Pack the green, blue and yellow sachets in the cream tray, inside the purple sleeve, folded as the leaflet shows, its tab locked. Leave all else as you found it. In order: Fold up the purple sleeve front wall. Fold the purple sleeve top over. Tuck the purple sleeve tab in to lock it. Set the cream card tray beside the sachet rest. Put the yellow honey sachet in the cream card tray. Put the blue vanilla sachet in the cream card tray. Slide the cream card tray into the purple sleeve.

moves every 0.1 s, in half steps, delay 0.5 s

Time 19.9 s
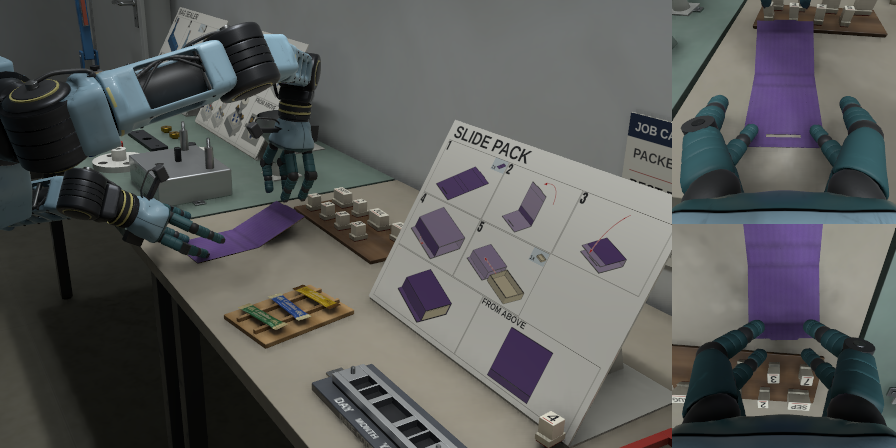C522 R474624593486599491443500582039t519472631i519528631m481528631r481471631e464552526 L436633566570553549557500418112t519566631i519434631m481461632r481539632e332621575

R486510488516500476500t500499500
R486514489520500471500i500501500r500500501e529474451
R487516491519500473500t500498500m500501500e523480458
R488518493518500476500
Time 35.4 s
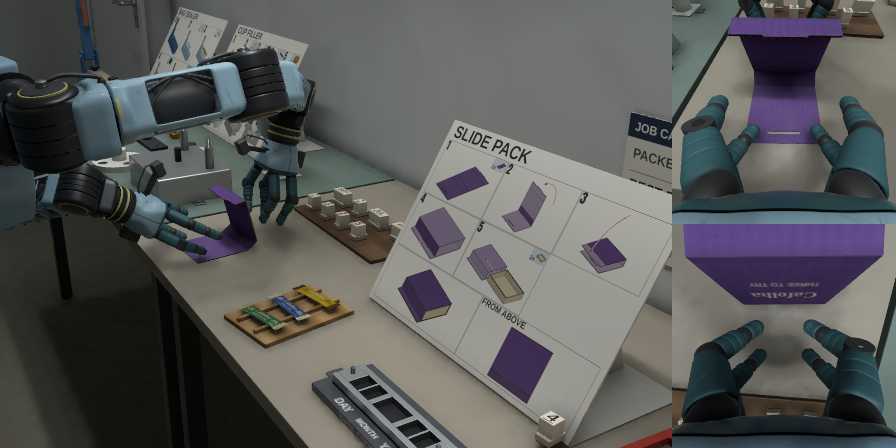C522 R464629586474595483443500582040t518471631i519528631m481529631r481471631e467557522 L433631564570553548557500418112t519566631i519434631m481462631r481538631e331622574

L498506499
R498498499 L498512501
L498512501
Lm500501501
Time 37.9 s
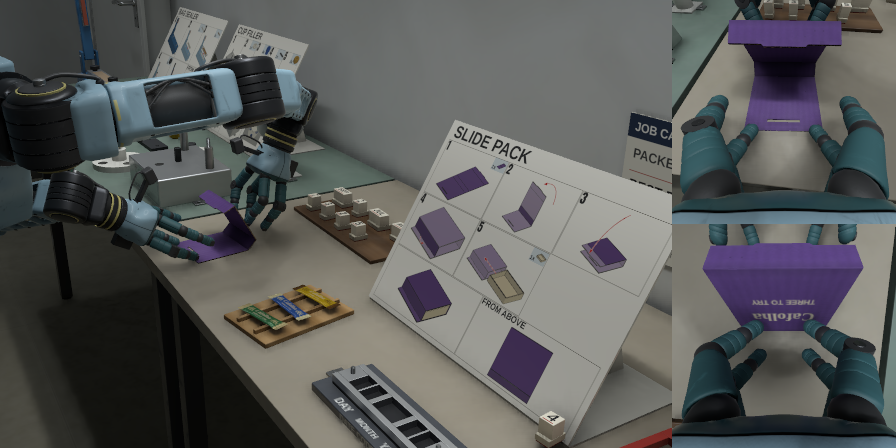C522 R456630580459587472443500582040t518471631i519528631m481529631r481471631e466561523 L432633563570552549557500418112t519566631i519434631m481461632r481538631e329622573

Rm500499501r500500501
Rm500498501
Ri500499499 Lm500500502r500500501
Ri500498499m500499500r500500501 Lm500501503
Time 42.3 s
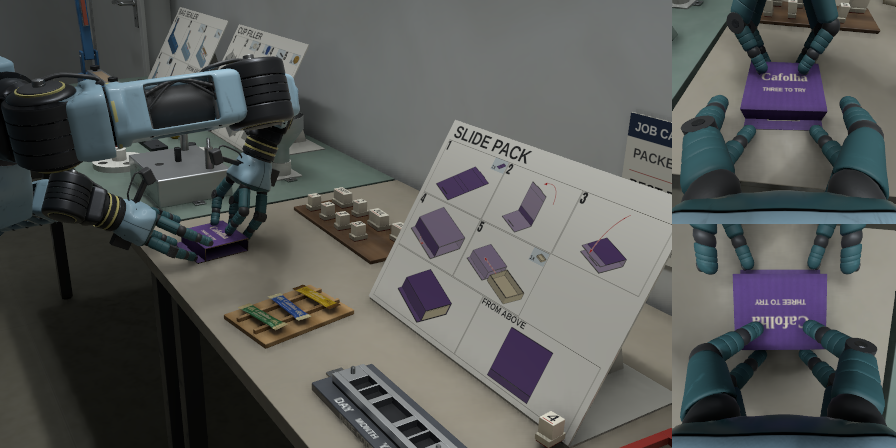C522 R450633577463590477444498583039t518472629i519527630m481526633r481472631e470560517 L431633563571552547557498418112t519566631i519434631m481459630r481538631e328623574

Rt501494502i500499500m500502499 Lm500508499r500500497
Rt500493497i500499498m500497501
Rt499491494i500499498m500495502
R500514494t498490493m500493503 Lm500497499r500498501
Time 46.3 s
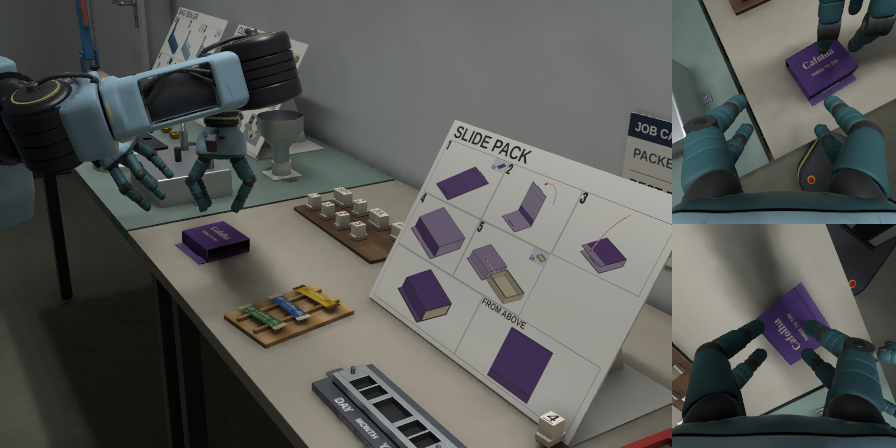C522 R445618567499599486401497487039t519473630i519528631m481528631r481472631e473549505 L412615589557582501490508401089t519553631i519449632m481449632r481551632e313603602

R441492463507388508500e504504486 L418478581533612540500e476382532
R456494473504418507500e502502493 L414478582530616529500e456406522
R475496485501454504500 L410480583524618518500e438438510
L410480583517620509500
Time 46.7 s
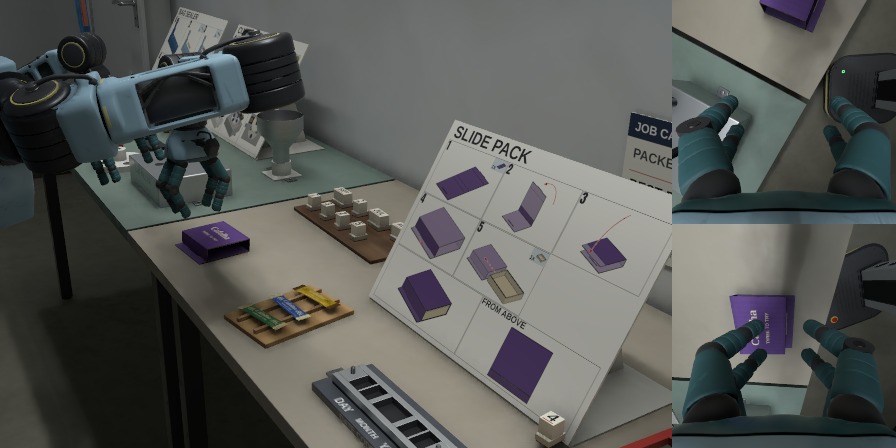C522 R435617561502600496430498428040t519471631i519528631m481528631r481472631e474549500 L398611602525596491433510427096t519556631i519444631m481444631r481556631e314587611

L410482583514622504500
L410482583511622501500
L410482583508622500500
L410482583506624500500
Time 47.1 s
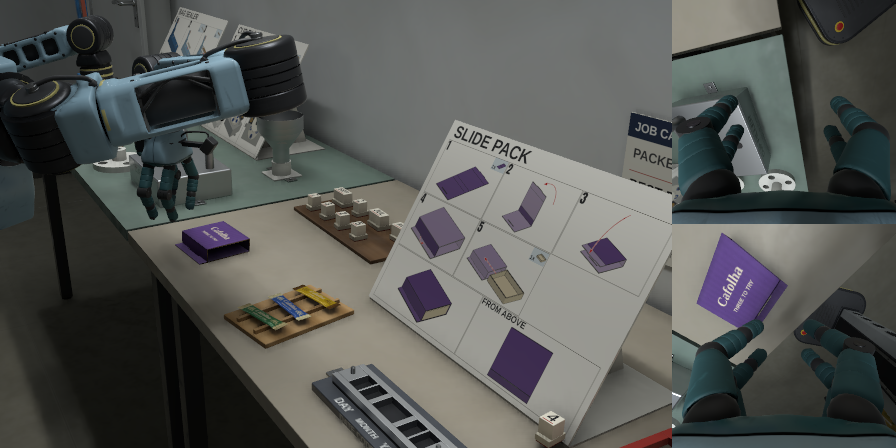C522 R427616557500600500474500403040t519471631i519528631m481528631r481472631e475549498 L385607616504600501401504486096t519556631i519444631m481444631r481556631e308570615

L410482583506624500500
L411482585504624499500e450486486
L411482585504624499500
L410482583502624499500
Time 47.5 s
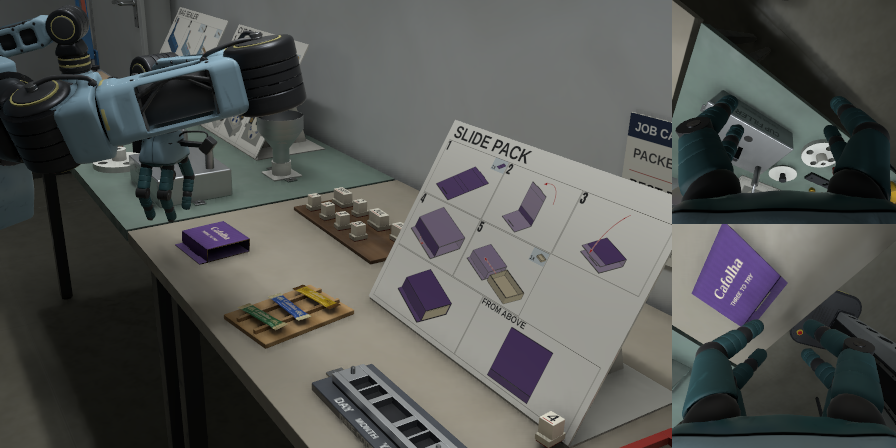C522 R427616556499600499476499403040t519471631i519528631m481528631r481472631e475549498 L370604630505600504415502553096t519556631i519444631m481444631r481556631e294568614

L414484580502620501500
L438488558502588501500
L466492531
hold
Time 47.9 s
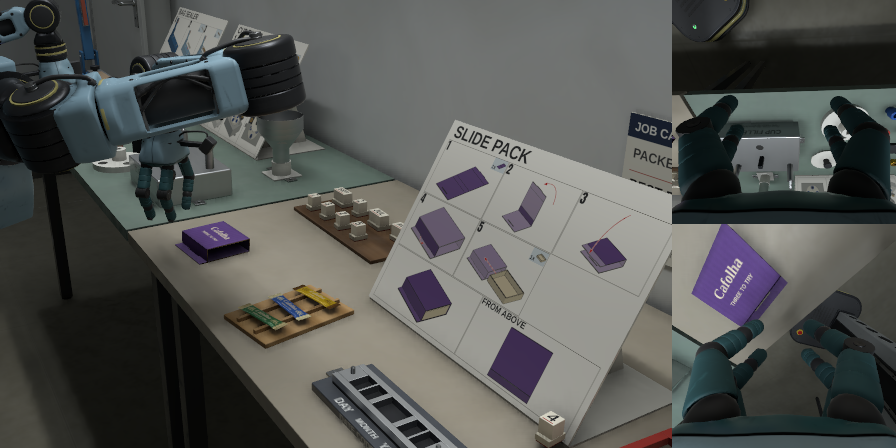C522 R427616556499600499476499403040t519471631i519528631m481528631r481472631e475549498 L356601645509600501471501596096t519556631i519444631m481444631r481556631e284566612

hold
hold
L499500498500500500500
hold
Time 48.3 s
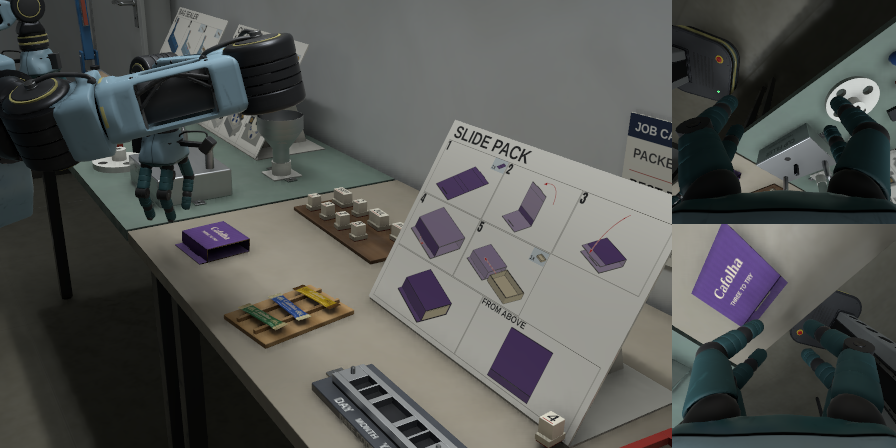C522 R427616557499600499476499403040t519471631i519528631m481528631r481472631e475549498 L344599656508600497526501597096t519556631i519444631m481444631r481556631e282565611

hold
hold
hold
R499498496 L503498495
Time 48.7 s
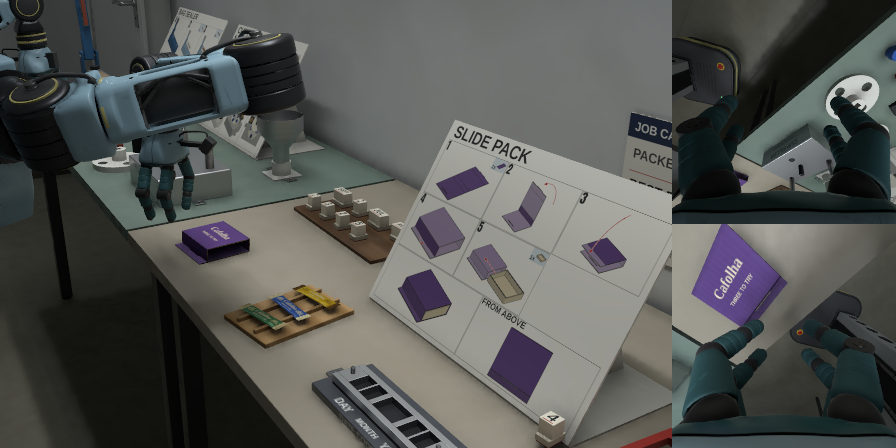C522 R427616556499600499476499403040t519471631i519528631m481528631r481472631e475549498 L344599656508600498527500596096t519556631i519444631m481444631r481556631e282565611

hold
R499498496
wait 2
B501499497
B502496488
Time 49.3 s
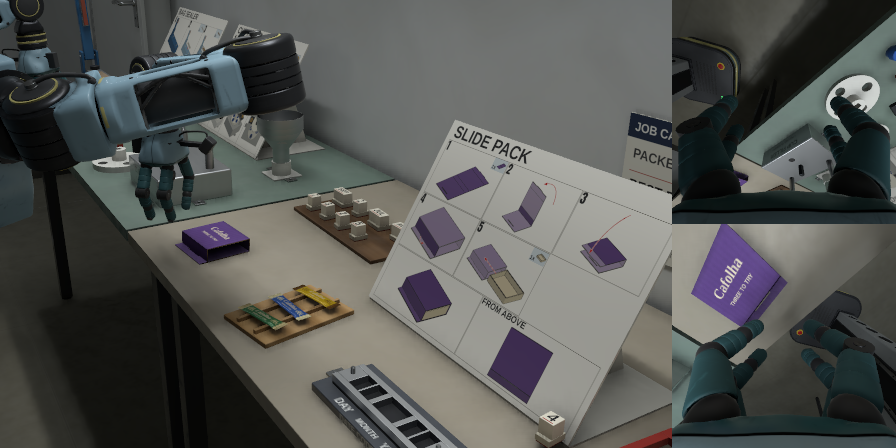C522 R427616556499600499476499403040t519471631i519528631m481528631r481472631e475549498 L344599656508600497527500596096t519556631i519444631m481444631r481556631e282565611

B505492475
B507488461
B509484449
B511481439
B512479432
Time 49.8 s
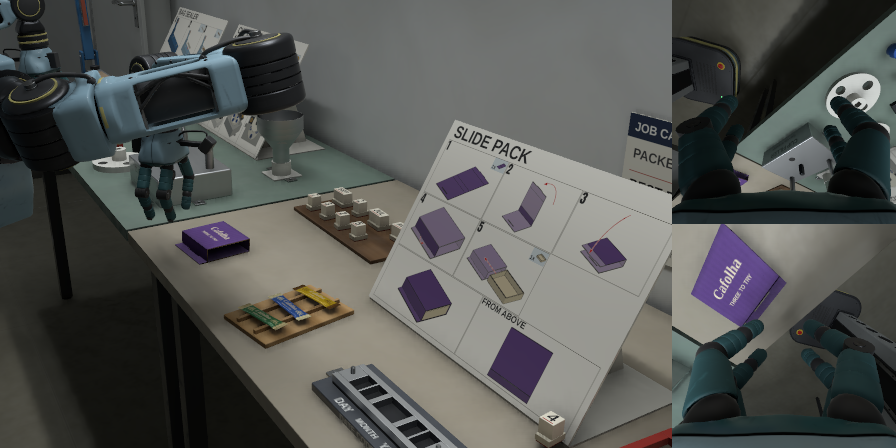C522 R428615555500600499475499403040t519471631i519528631m481528631r481472631e475549496 L347599656508600497529500596096t519556631i519444631m481444631r481556631e284565612

B513477426
B513476424
B513476425
R499500496 B512477429
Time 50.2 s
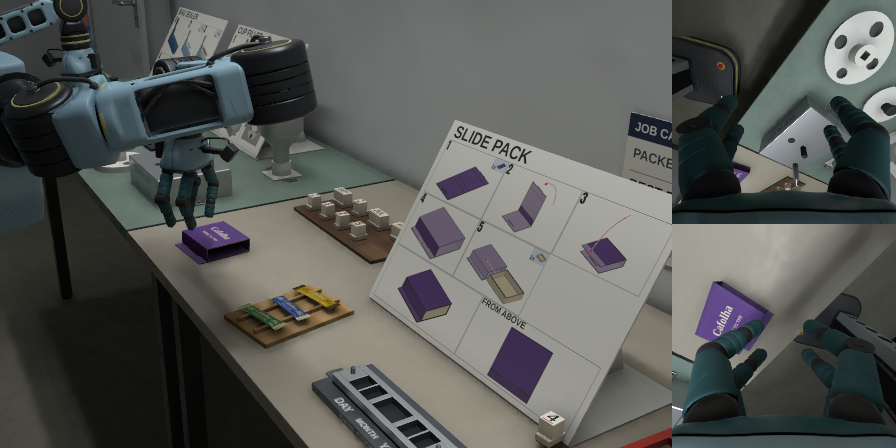C522 R442616543499600499461499408040t519471631i519528631m481528631r481472631e481549478 L376599655508600496542500591096t519556631i519444631m481444631r481556631e308565620

B511480436
B510483445
B508486456
B506490469
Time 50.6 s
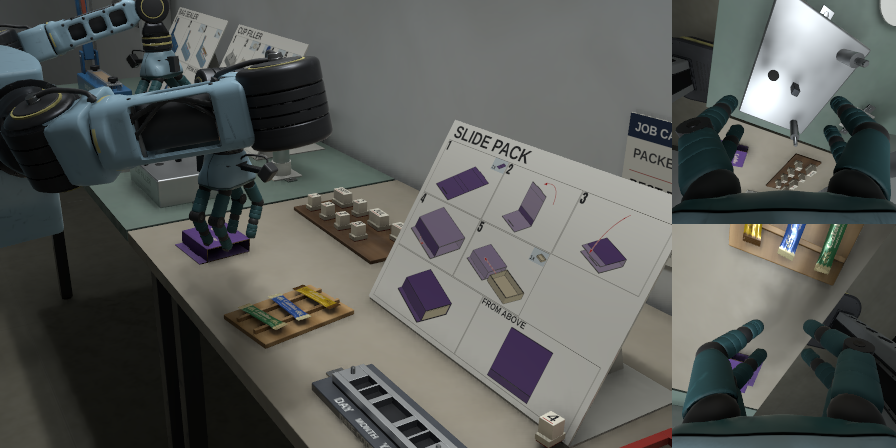C522 R461616521499600499442499418040t519471631i519528631m481528631r481472631e484549449 L421599644506600494561501579096t519556631i519444631m481444631r481556631e346565625

B503495483
B502498491
B505499487
B512497474
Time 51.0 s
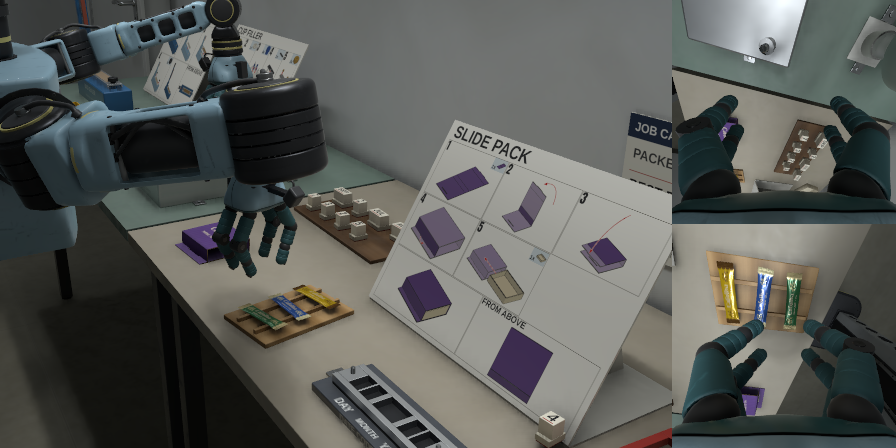C522 R471616501499600500429499429040t519471631i519528631m481528631r481472631e482549426 L452599629505600494573500568096t519556631i519444631m481444631r481556631e375565623

B518495460
B523493448
B527491438
B531490430
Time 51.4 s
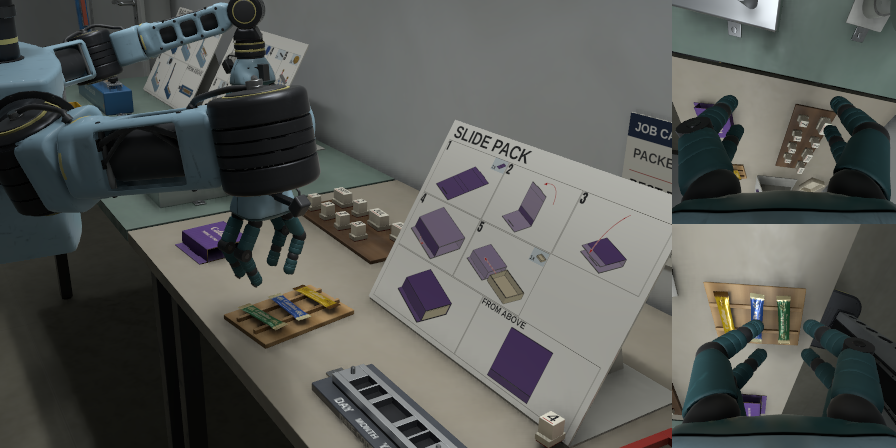C522 R472615496499600500426499433040t519471631i519528631m481528631r481472631e481549421 L459599625505600493576500565096t519556631i519444631m481444631r481556631e383565622

B532490426
B533489424
B532489425
B531490429
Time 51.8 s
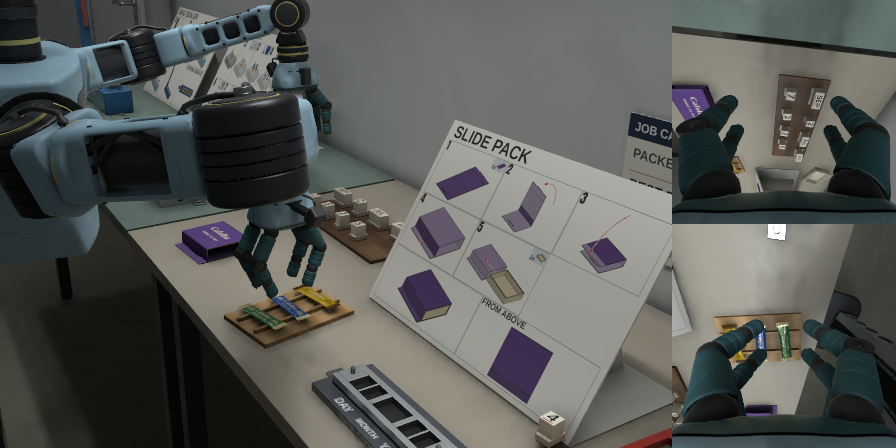C522 R482616484499600500417499444040t519471631i519528631m481528631r481472631e478549408 L488600613504600492585501553096t519556631i519444631m481444631r481556631e412565621

B528491436
B524492445
B519494457
B513497470
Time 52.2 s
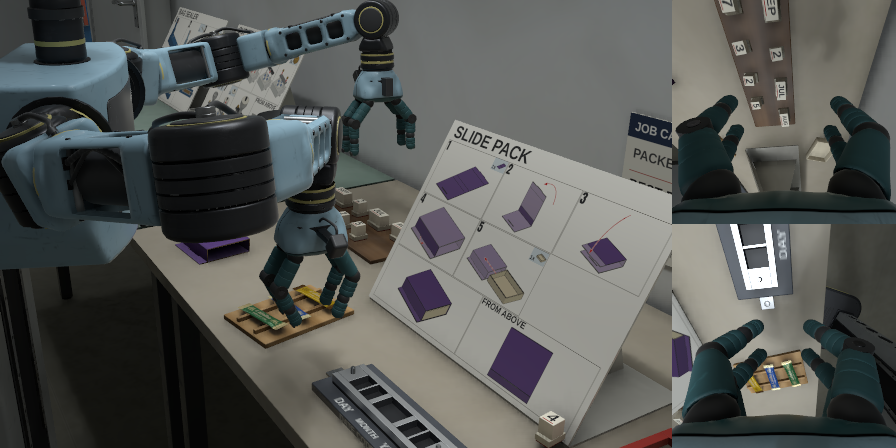C522 R492616462499600500407499464040t519471631i519528631m481528631r481472631e471549389 L526599587502600492594501533096t519556631i519444631m481444631r481556631e453565612

B506498485
hold
hold
hold
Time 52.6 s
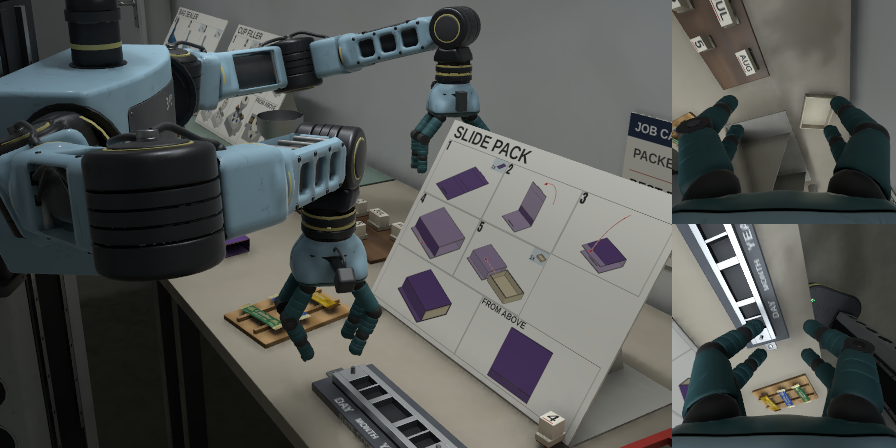C522 R496616445499600500402499480040t519471631i519528631m481528631r481472631e463549376 L550599562501600492599501517096t519556631i519444631m481444631r481556631e482565599

hold
hold
hold
hold
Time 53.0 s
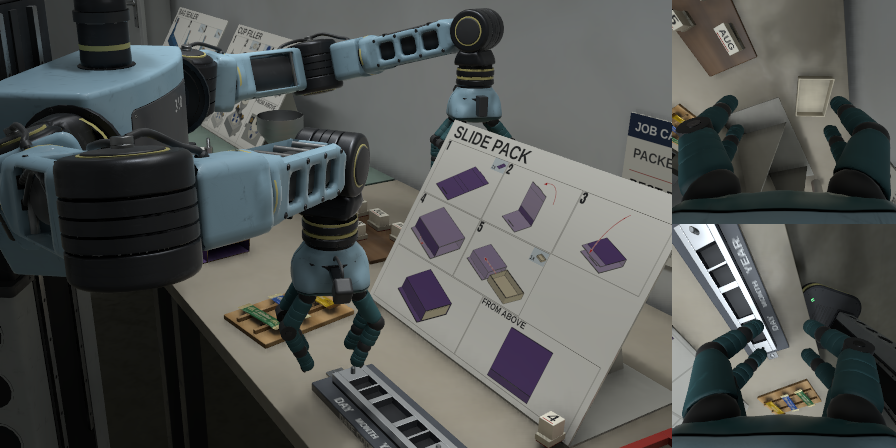C522 R495616442499600500402499482040t519471631i519528631m481528631r481472631e462549374 L553599558501600492599500514096t519556631i519444631m481444631r481556631e487565597

hold
hold
L503504497
L526530484
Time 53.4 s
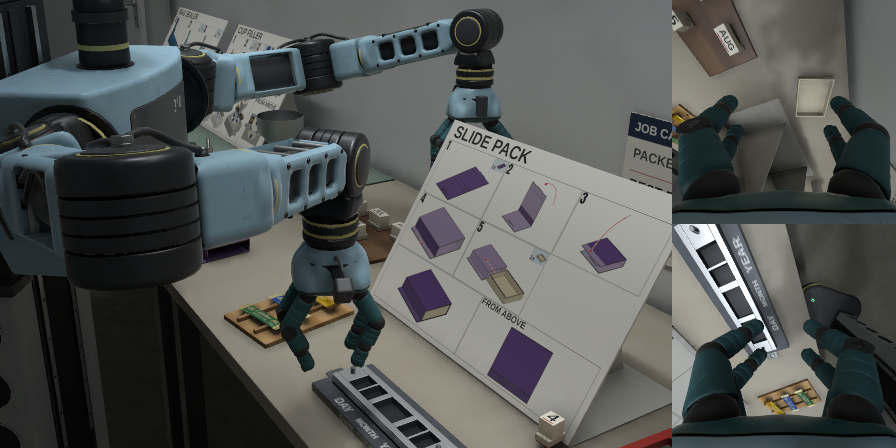C522 R496616442499600500402499482040t519471631i519528631m481528631r481472631e462549375 L553599558501600492599500514096t519556631i519444631m481444631r481556631e487565596

L553560469
L573582459
L580592455
L573600459
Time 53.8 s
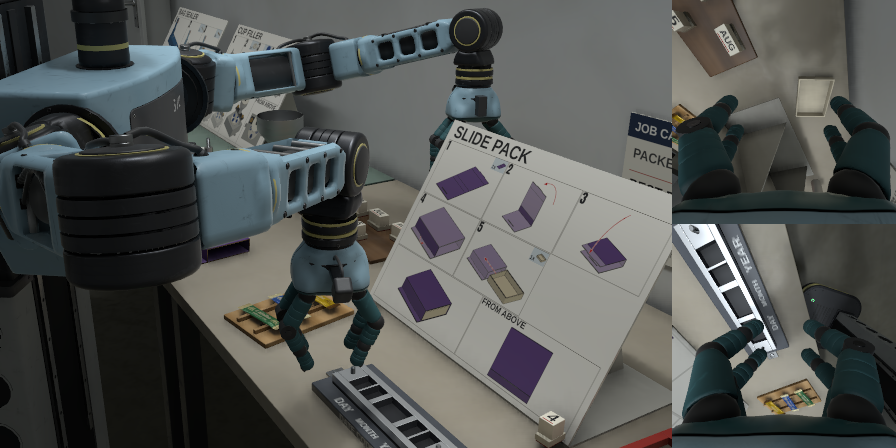C522 R496616442499600500402499482040t519471631i519528631m481528631r481472631e462549374 L553599558501600491599500514096t519556631i519444631m481444631r481556631e487565596

L561600467501500496500
L537574478
hold
hold
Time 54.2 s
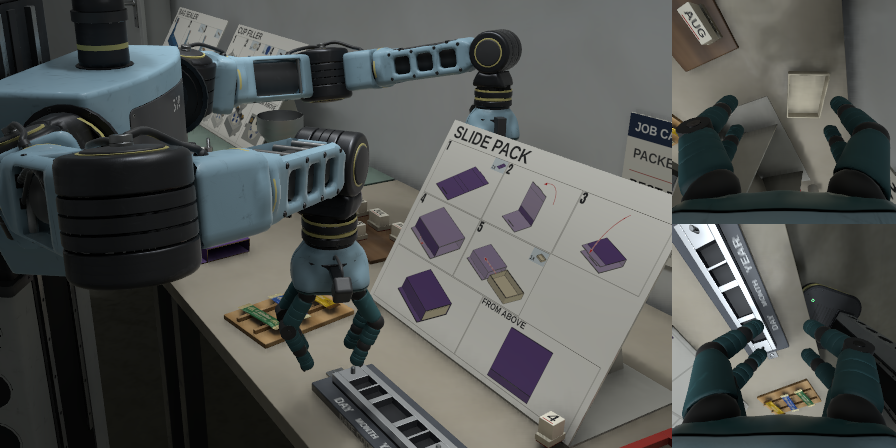C522 R496616442499600500402499482040t519471631i519528631m481528631r481472631e462549375 L564611553500600491599502514096t519556631i519444631m481444631r481556631e494568587

L500502500
hold
hold
L500530500
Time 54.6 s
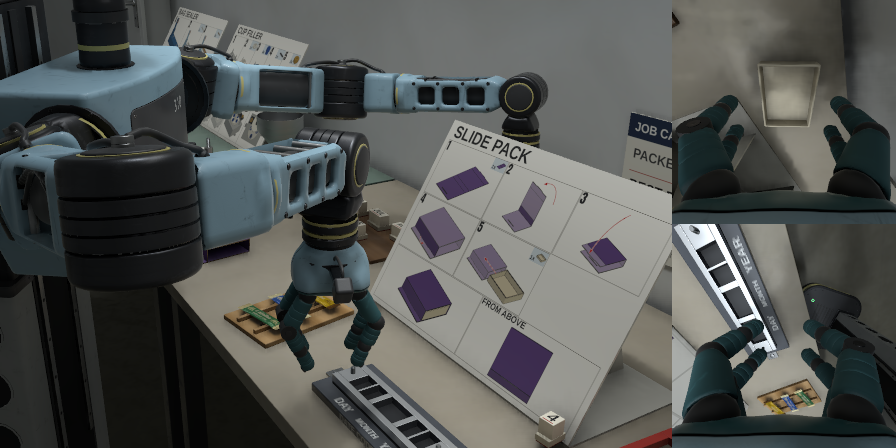C522 R496616442499600500402499482040t519471631i519528631m481528631r481472631e462549374 L572624548500600491599501514096t519556631i519444631m481444631r481556631e499573578

L500556500
L500566500
L499552498
L498530499
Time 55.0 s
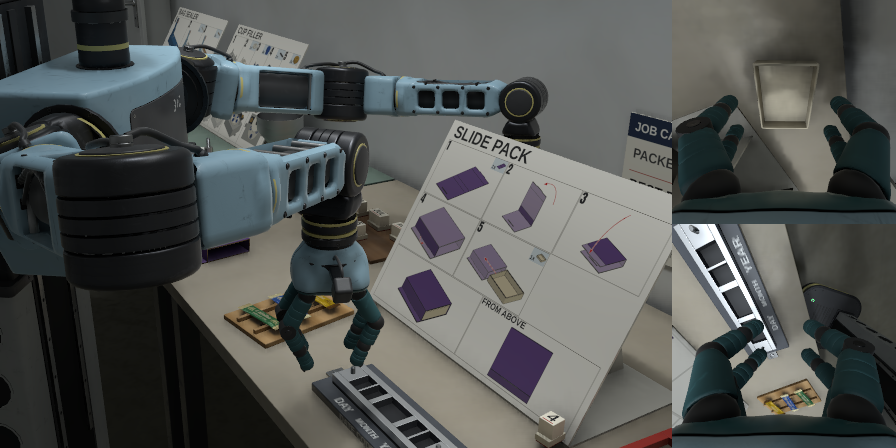C522 R496616442499600500402499482040t519471631i519528631m481528631r481472631e462549374 L572625548501600491599500514096t519556631i519444631m481444631r481556631e499573578

hold
hold
hold
Lt500493500i500506500m500506500r500494500
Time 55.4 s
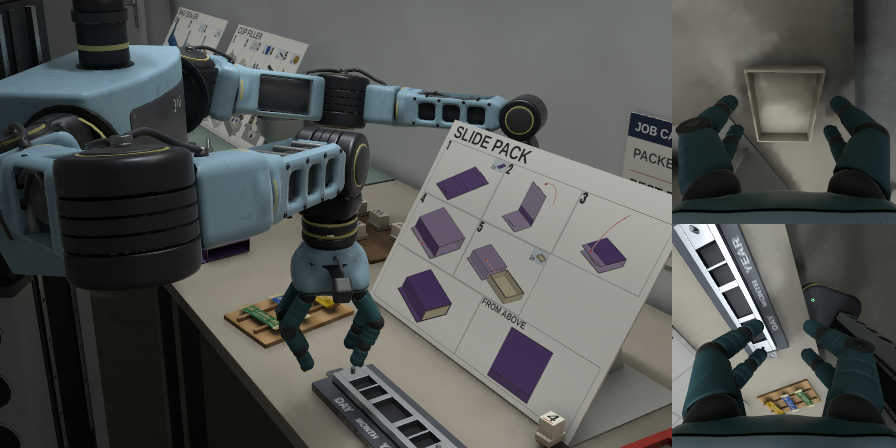C522 R496616442499600500402499482040t519471631i519528631m481528631r481472631e462549374 L572634548501600491599500514096t519556631i519444631m481444631r481556631e499577577

Lt500487500i500512500m500512500r500488500
Lt500487500m500512500r500488500
Lt500488500i500511500m500512500r500488500
Lt500499500i500505500m500512500r500489500
Lt500497500i500505500m500505500r500496500
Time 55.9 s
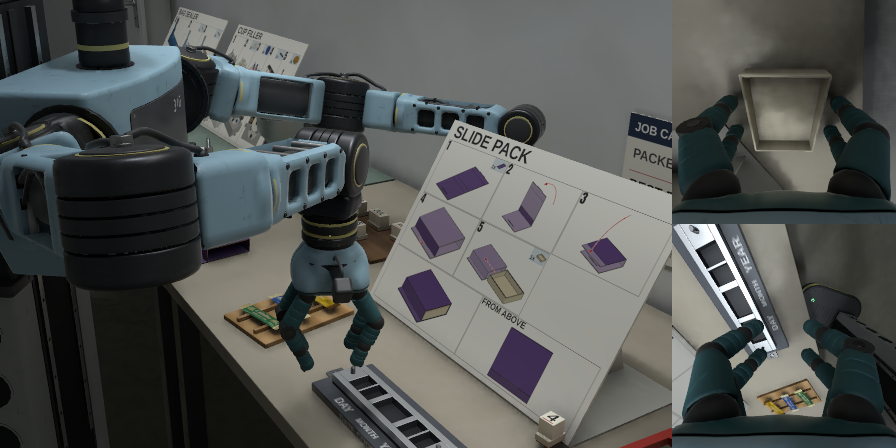C522 R496616442499600500402499482040t519471631i519528631m481528631r481472631e462549374 L572636548501600491599500514096t519556631i519444631m481444631r481556631e499577577

Lt500493500i500511500m500510500r500492500
Lt500491500i500512500m500511500r500489500
L498492501m500512500
L498460501500502500500
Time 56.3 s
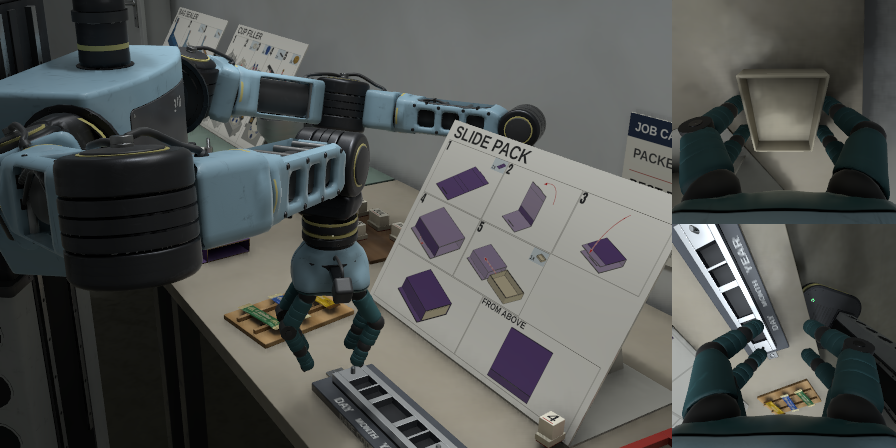C522 R496616442499600500402499482040t519471631i519528631m481528631r481472631e462549374 L572636548501600491599500514074t519544631i519454631m481455631r481544631e499577577

L494426502500504500500e501464510
L475406506500508500500e492462530
L451408511500510500500
L426424516500512500500
L412442520501512502500
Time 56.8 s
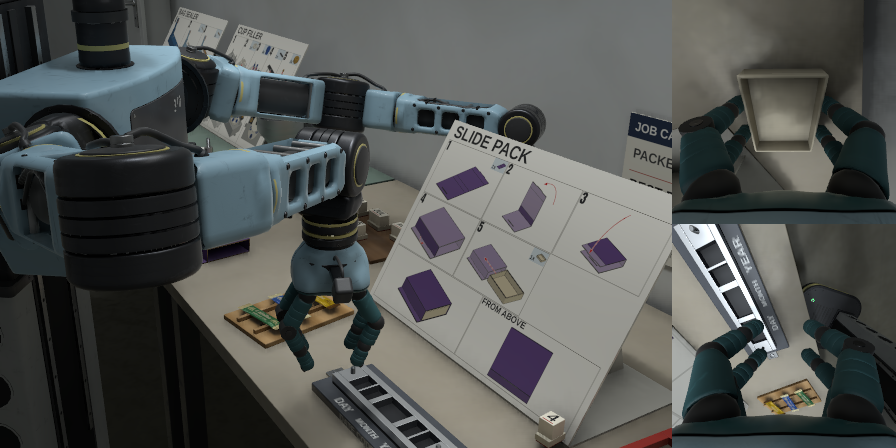C522 R496616442499600500402499482040t519471631i519528631m481528631r481472631e462549374 L572634548501600491599500514072t519543631i519455631m481456631r481544631e499577577

L430464517
hold
L484494503
hold
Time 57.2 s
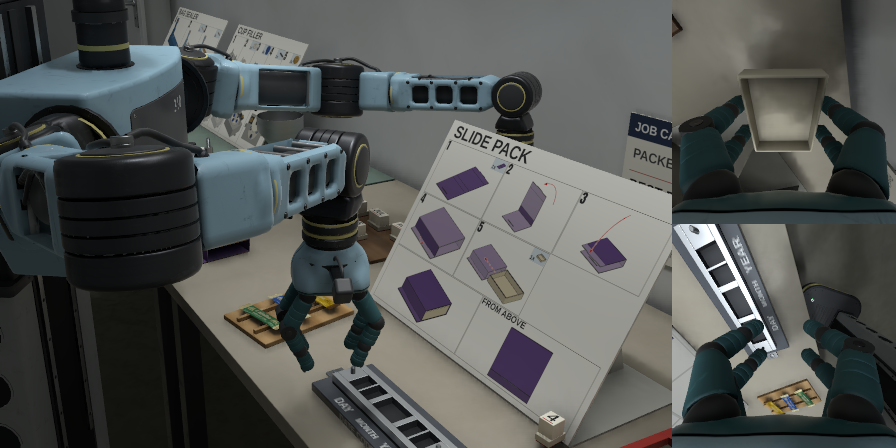C522 R496616442499600500402499482040t519471631i519528631m481528631r481472631e462549374 L566619549502600492600499509072t519543631i519455631m481456631r481544631e495571585

hold
hold
B498500503
B494502513
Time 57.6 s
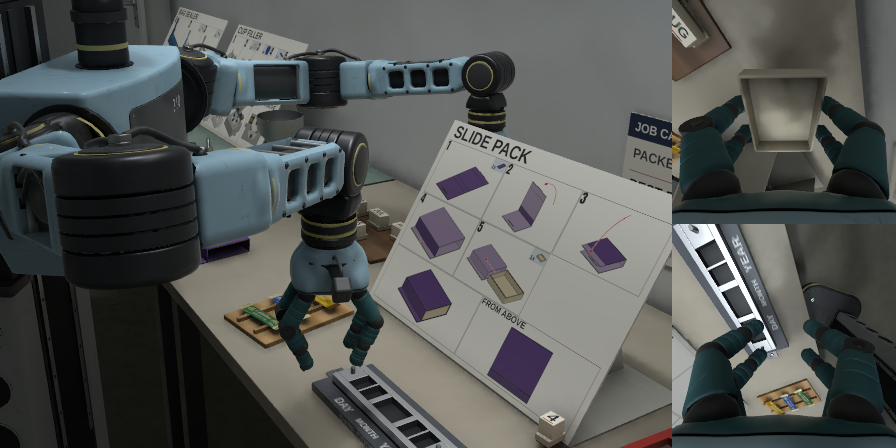C522 R496616442499600500402499482040t519471631i519528631m481528631r481472631e462549374 L558615552501600492600499506072t519543631i519455631m481456631r481544631e490571592

B488503527
B481504542
B476506554
B471507563
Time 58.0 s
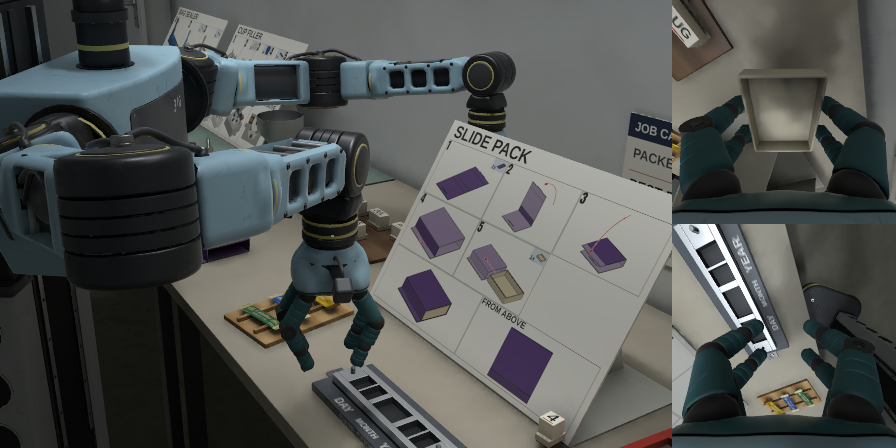C522 R496616442499600500402499482040t519471631i519528631m481528631r481472631e462549375 L558615552500600492600500506072t519543631i519455631m481456631r481544631e490571592

B468507570
B466507575
B466507576
B467507573
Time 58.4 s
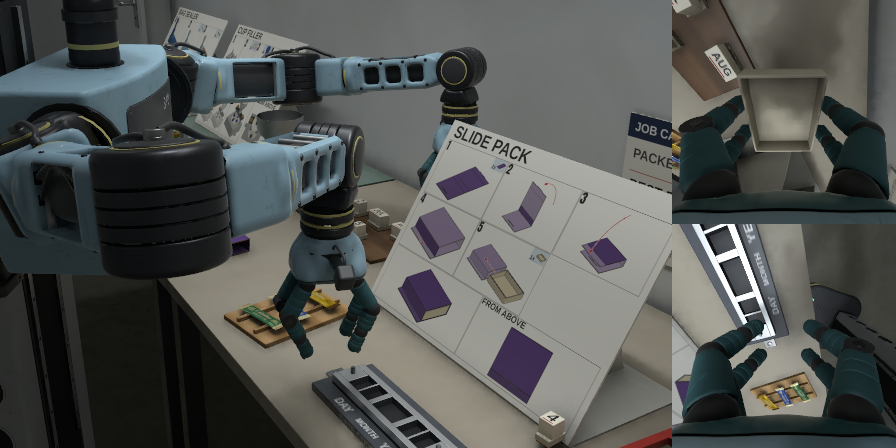C522 R494616454499600500404499471040t519471631i519528631m481528631r481472631e468549383 L543615570501600492599500517072t519543631i519455631m481456631r481544631e471570603

B469506568
B473506560
B478505549
B484504536
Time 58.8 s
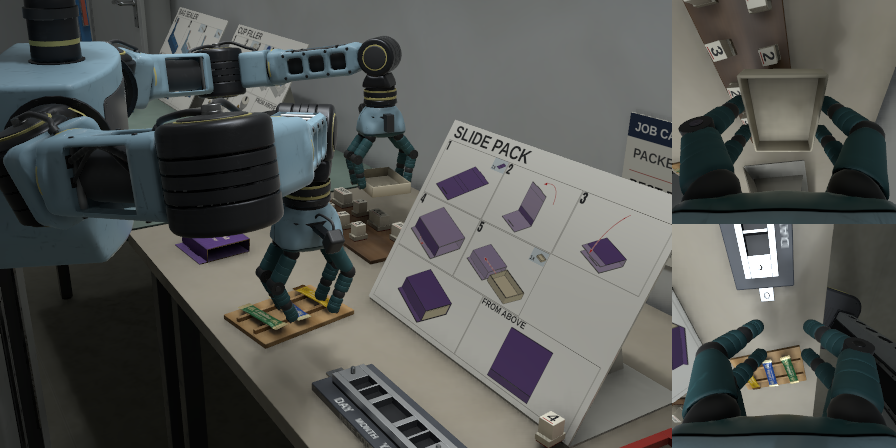C522 R486616477499600500413499451040t519471631i519528631m481528631r481472631e476549401 L509615600503600492593500538072t519543631i519455631m481456631r481544631e432571616

B490502522
hold
hold
hold
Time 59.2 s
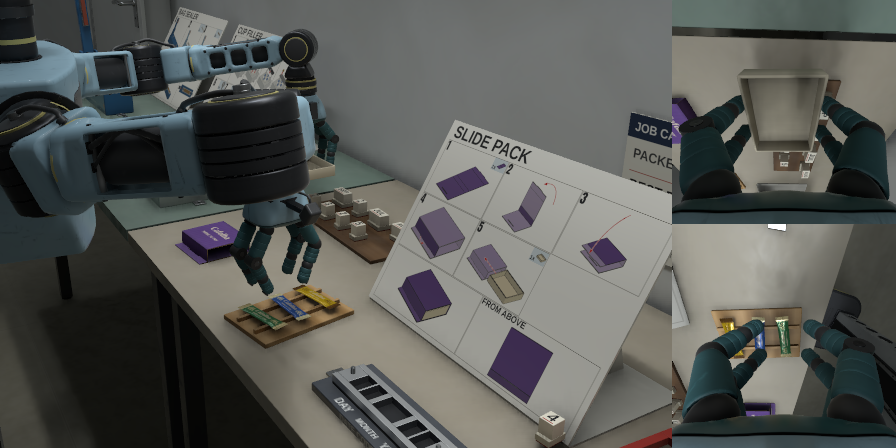C522 R475616493499600499423499436040t519471631i519528631m481528631r481472631e480549418 L476615619505600493584500554072t519543631i519455631m481456631r481544631e398571621

hold
hold
hold
hold
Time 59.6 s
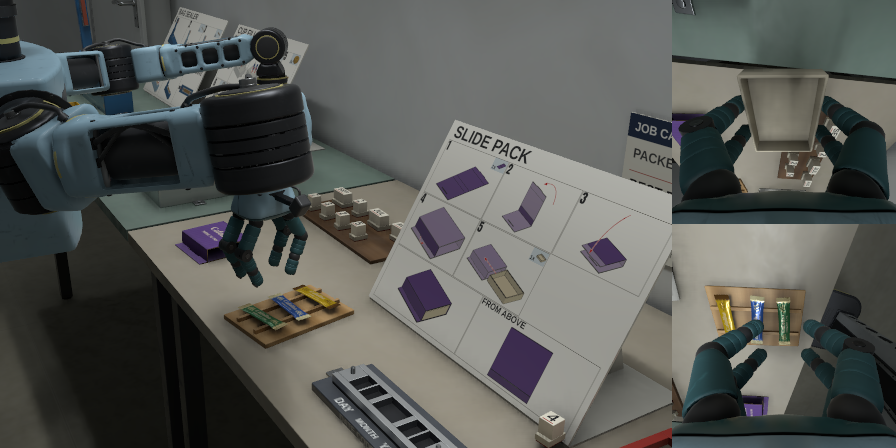C522 R473616496499600500426499433040t519471631i519528631m481528631r481472631e480549421 L469615622505600493582500557072t519543631i519455631m481456631r481544631e391571621

hold
R499506498t500501500i500499500m500499500r500502500 L496502453
R499512496t500510497i500486496m500486496r500515496 L496506409
R499518496t500505500i500496500m500495500r500505500 L493508373
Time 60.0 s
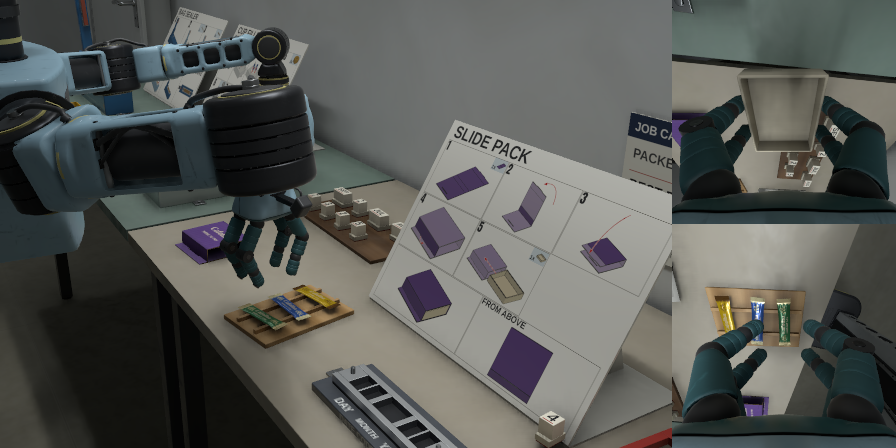C522 R473616496499600500425499433040t519471631i519528631m481528631r481472631e480549421 L469615622505600493582500557072t519543631i519455631m481456631r481544631e390571621

R501520496502498499500t500512497i500483495m500482495r500518495 L494510362
R501520496t500499501i500502501m500501501r500498501 L495512357
R501520496i500504501m500504501r500495501 L495512357
R499522496499498498500 L495512357e540514482
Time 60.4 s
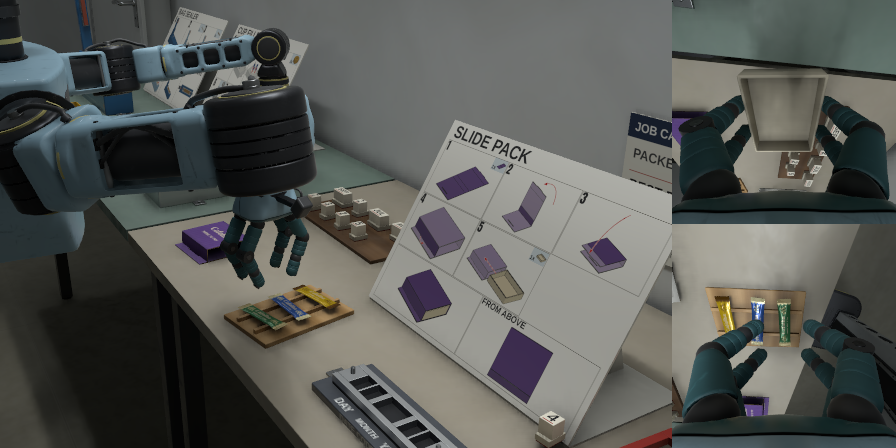C522 R473617496499600499425499433035t519474631i519525631m481526631r481475631e480549421 L469616616505600493582500557072t519543631i519455631m481456631r481544631e390571621

R501522496r500495501 L493510358e547512477
R501520498i500502501 L493510358e553512474
R501518498 L493512358
R499514498 L493512360
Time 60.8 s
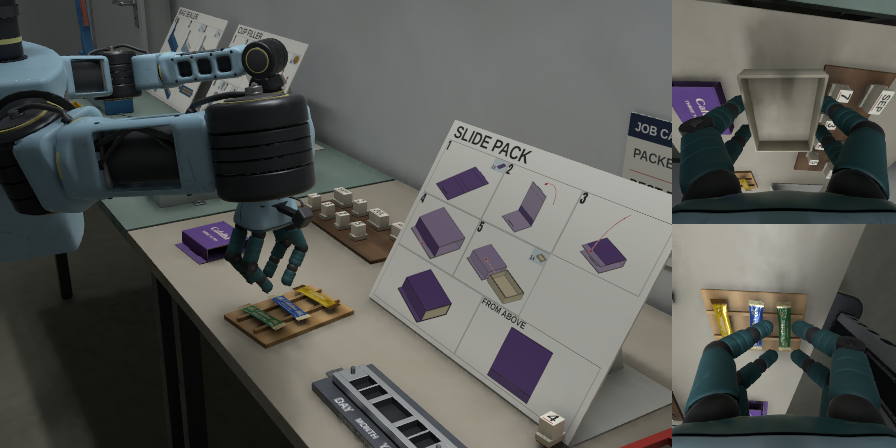C522 R474620496499600500426499433024t519479630i519519630m481518630r481481630e480551420 L468618594505600494582499557072t519543631i519455631m481456631r481544631e393574620

L493512360
L493510360
L493516364
R498498499 L494540385
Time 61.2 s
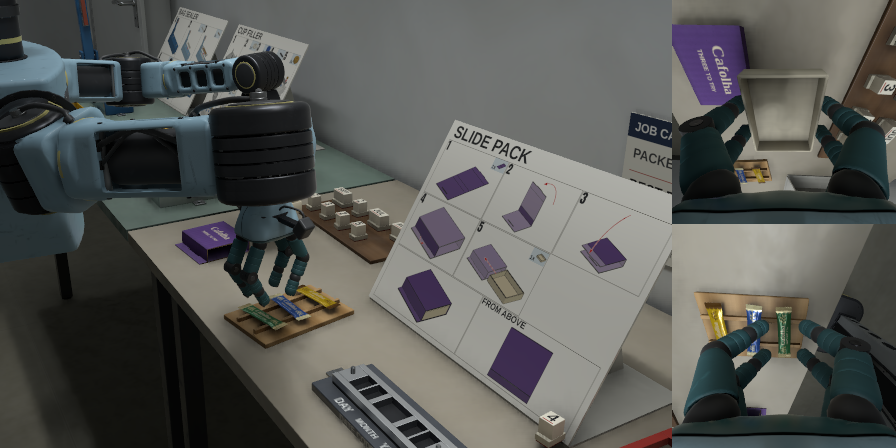C522 R474624495500600500427500432030t519477631i519523631m481523631r481477631e481552421 L467620570505600494582499557072t519543631i519455631m481456631r481544631e401576615

L494566412498498499500
L496576447
L497568476
L496546493
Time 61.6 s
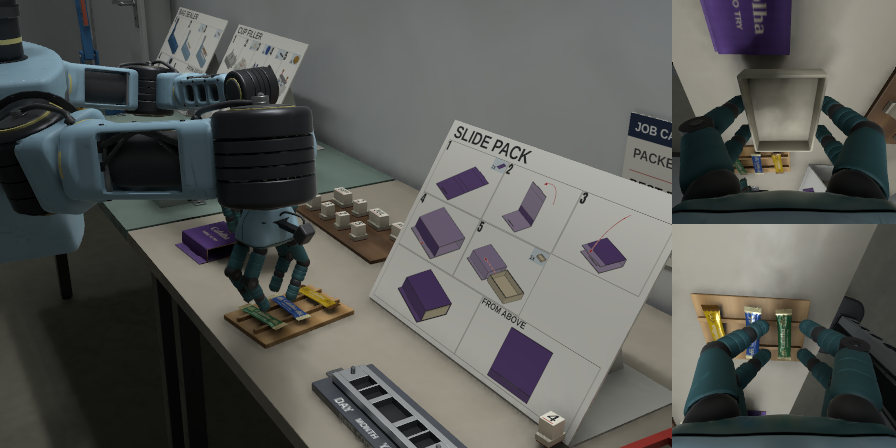C522 R474625495500600500427500432030t519477631i519524631m481523631r481477631e481553421 L466622547504600494582500557072t519543631i519455631m481456631r481544631e413579606

hold
hold
hold
hold
